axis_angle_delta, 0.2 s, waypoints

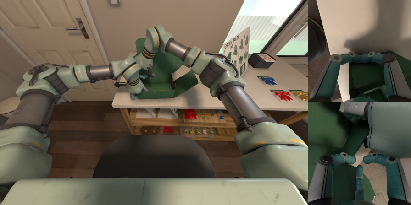R 596 100 110, 8 46 -89, -2 89 46, 19, tips 0 -18 133, 15 8 132, -15 9 133. L 532 101 20, 27 1 -96, 82 52 24, 5, tips 0 10 132, 4 0 133, -15 -9 132. Base. Head 0 52. Camera 102 0 490, 62 0 -79, 0 -100 0

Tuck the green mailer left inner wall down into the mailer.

right position: 0.0 0.1 0.0; rotation: 0.68 0.62 0.38 0.1; gripper: 2.0; thumb: 0.0 0.0 0.0; index: 0.0 0.0 0.0; middle: -0.1 0.0 -0.1
left position: 0.0 0.1 -0.1; rotation: -0.48 0.58 0.66 0.7; gripper: 0.0; thumb: 0.0 -0.6 -0.4; index: -1.3 0.5 -1.0; middle: 0.7 0.5 -0.5
base: 0.1 0.0 0.0
head: 0.7 -0.2
